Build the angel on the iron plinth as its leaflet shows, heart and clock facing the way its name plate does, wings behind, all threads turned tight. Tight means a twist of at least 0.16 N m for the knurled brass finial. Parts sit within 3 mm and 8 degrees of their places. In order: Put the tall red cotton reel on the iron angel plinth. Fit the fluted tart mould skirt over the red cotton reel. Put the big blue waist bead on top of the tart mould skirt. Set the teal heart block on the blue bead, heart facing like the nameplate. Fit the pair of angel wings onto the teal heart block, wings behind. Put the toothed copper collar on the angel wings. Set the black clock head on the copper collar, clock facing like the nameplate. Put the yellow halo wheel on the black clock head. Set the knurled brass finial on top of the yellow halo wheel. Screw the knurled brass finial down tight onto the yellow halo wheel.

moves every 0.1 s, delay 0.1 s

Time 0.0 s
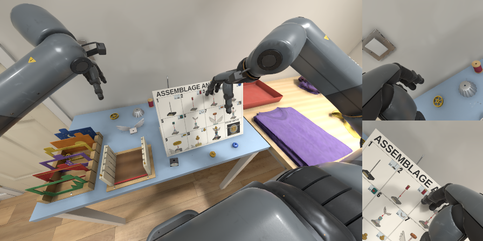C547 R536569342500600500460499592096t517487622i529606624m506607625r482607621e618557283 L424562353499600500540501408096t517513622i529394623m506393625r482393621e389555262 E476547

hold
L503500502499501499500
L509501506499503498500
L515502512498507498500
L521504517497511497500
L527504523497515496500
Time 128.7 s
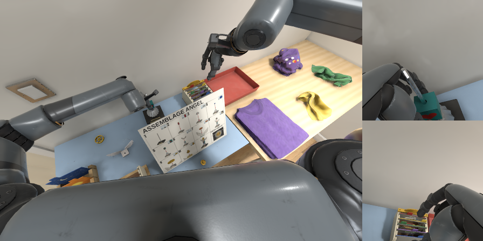C561 R526577346482598497488500599025t517518623i526574625m506544575r487540566e617528283 L456640354526596515560496420027t517484623i526425625m506456569r487460562e389572275 E493561

L500493500m500501505
L500487500r500500502
L500479500
L499472500
L500464500
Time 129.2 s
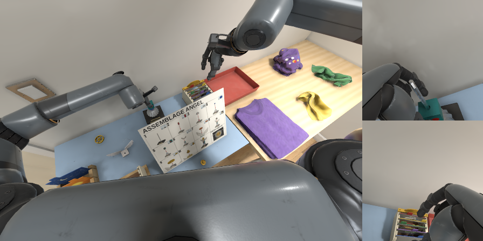C561 R526577346482598497488500599025t517518623i526574625m506544575r487540566e617528283 L456633354526595515560497420026t517483623i526425625m506457575r487460566e388570276 E493561

L500461500
L501463500
L500470500
L500478500
L500485501
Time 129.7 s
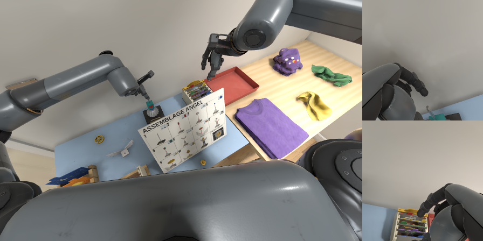C561 R526577346482598497488500599025t517518623i526574625m506544575r487540566e617528283 L456615354525596515560497420026t517483623i526425625m506457575r487460566e385562276 E493561

L500494500
L500498500
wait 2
B499500502
B497500509
B493500520
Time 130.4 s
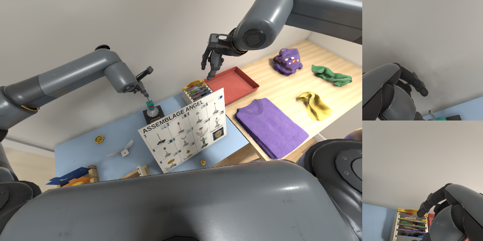C561 R526577346482598497488500599025t517518623i526574625m506544575r487540566e617528283 L456613354525596515560497420026t517483623i526425625m506457575r487460566e385560276 E493561

L499499499500499500500 B489500533
R498499498 L498499498 B486499543
B483499551
R498499499 B481499557
L499500499 B478499563
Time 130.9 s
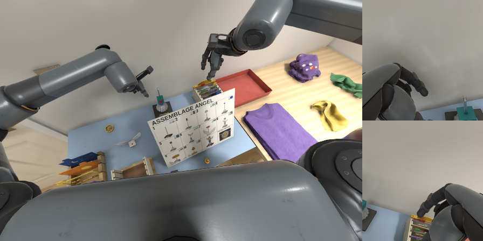C561 R526577346482598497488501599025t517518623i526574625m506544575r487540566e617528283 L455613354525596515560497420026t517483623i526425625m506457575r487460566e385560276 E493561

B476498570
B474498575
B473498579
R499500499 B472498580
L500499499 B473498580
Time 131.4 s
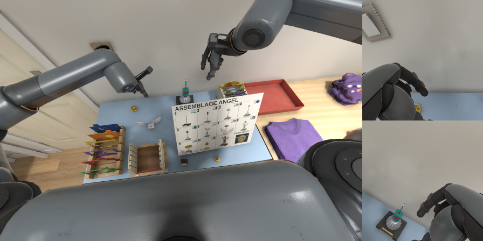C561 R526577346482598497488501599025t517518623i526574625m506544575r487540566e617528283 L455613354525596515560497420026t517483623i526425625m506457575r487460566e385560276 E493561

B473498579
B474498576
B475498572
L501500500 B477498566
B479498559
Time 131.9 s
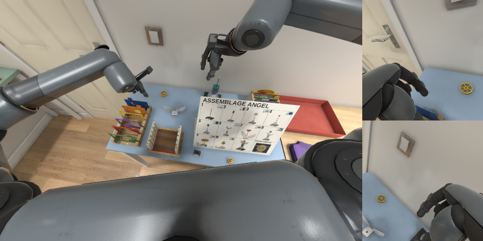C561 R525577346482598497488501599025t517518623i526574625m506544575r487540566e617528283 L455613354525596515560497420026t517483623i526425625m506457575r487460566e385560276 E493561

B481499553
B484499545
R502500500 L502500501 B488499535
B492499526
B495499516
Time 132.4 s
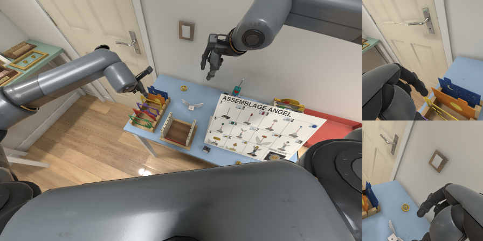C561 R526577346483598497488500599025t517518623i526574625m506544575r487540566e617528284 L455613354525596515560497420026t517483623i526425625m506457575r487460566e385560277 E493561

R502501502500500500500 L501500502
R501500501 L501500501
hold
hold
hold
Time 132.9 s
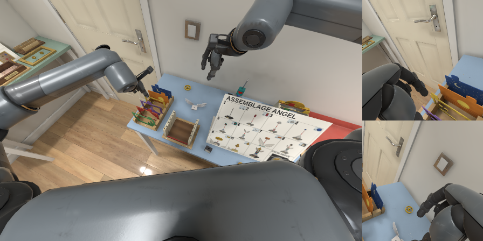C561 R526577346483598498488500599025t517518623i526574625m506544575r487540566e617528283 L456613354525596515560497420026t517483623i526425625m506457575r487460566e385560276 E493561

B500500500
Rt500499501i500502500
Rt500492502i501511502
Rt500481501i502521501
Rt500475499i502523499
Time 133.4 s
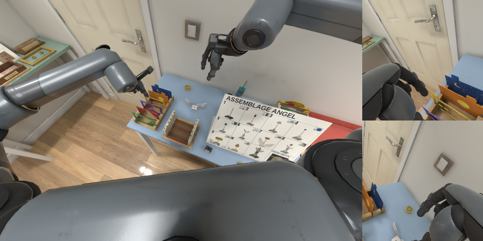C561 R526577346483598498488500599029t517515624i526578626m506544575r487540566e617528283 L456613354525596515560497420026t517483623i526425625m506457575r487460566e385560276 E493561

Rt500478497i502519497
hold
hold
hold
R500501500500501500500i500499500 L499500500
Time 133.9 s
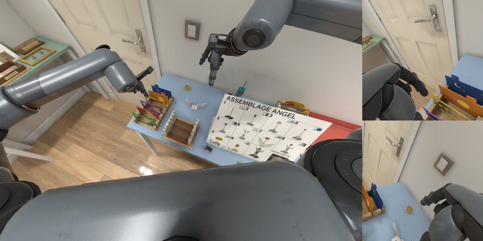C561 R526577346483598498488500599069t517488622i529603624m506544575r487540566e617528283 L456613354525596515560497420026t517483623i526425625m506457575r487460566e385560276 E493561

R499505502500504500500t500505502i499494501 L493500499
R498511505499508500500t500511501i499490500 L485500498
R497517508499513501500t500510501i499491499 L476500497
R496523509499518501500t500510500 L469500496
R497528510499522501500t500510495i499494492 L468500496
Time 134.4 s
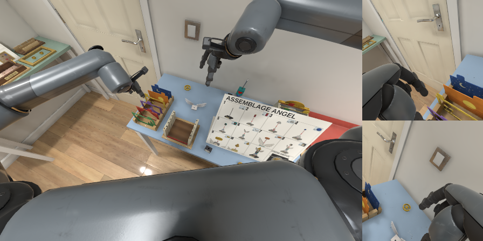C561 R525582349481598499499501600054t517497623i528591626m506544575r487540566e615529287 L449613354525596515560497420026t517483623i526425625m506457575r487460566e382558272 E493561

R497533510500526501500t500513488i499490486 L471500496
R498537510501529500500t500512489i499493492 L478499498
R499538510501530500500t500504499i500498501m500500499r500500499 L485500499
R499540510501530500500t500500497i500498496m500500501r500500501 L492500500
R499540509502530500500t500498500i500500499
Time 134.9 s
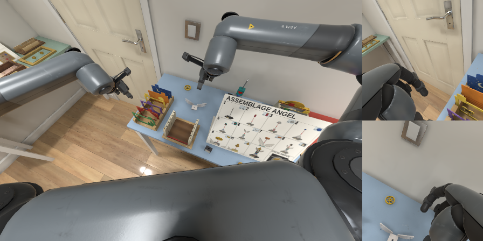C561 R524600354481598507546503589032t517513614i527581616m506544574r487540566e606539302 L436612352525596515560497420026t517483623i526425625m506457575r487460566e377552262 E493561

R499540508502531500500t500502498i500498498m500500499r500500499
R498540507502531501500t500502496i500500497m500500499r500499500 L500500499
R497539506503530501500t500501500i500498499r500500499
R498539505503530500500t500499498i500501498m500500501r500500501
R497538504503530500500t500499500i500500499e466520513
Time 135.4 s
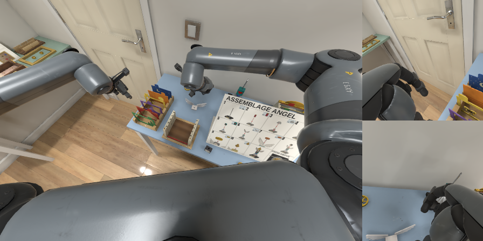C561 R523621359487597520587502549030t517514611i527578612m506544574r487540566e590554314 L436613352525596515560497420026t517483623i526425625m506457575r487460566e377552262 E493561

R496538502502530500500t501503499i500497499m500500499r500500499e463512513
R496535501503530500500t501500500i500500499m500499500r500500499e465514509
R496534499503529500500t500502499i500498499m500500499e468518505
R496533498502527501500t500498500i500501500m500500501r500500501e470517503
R497530499502525501500t500502499i500498499m500500499r500500499
